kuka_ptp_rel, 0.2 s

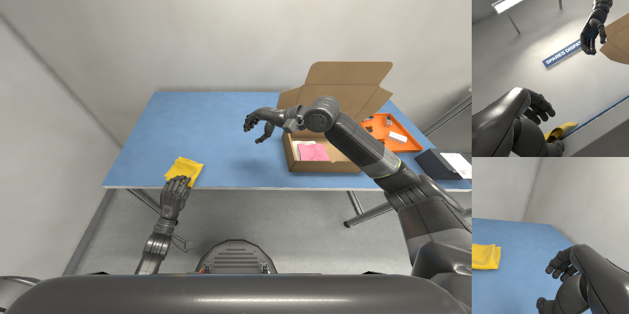R joints 51 42 -46 113 68 -56 18, 470 -59 986, 3 40 -91, 73 61 29, 40, tips 14 19 124, 21 74 125, 4 74 126, -13 75 121, -28 77 110. L joints -30 8 0 106 -14 35 20, 357 187 820, 91 -24 -34, -33 9 -94, 41, tips 15 -19 124, 21 -74 126, 4 -75 125, -13 -75 122, -28 -77 109. Torso joints 298. Base. Head 0 52. Camera 83 -1 1379, 59 0 -81, 0 -100 0

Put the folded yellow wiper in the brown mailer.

R: GRIP(39.9)
L: PTP_REL {A1 -0.30, A2 0.22, A3 0.05, A4 1.02, A5 0.06, A6 -0.72, A7 0.19}
L: GRIP(40.1)
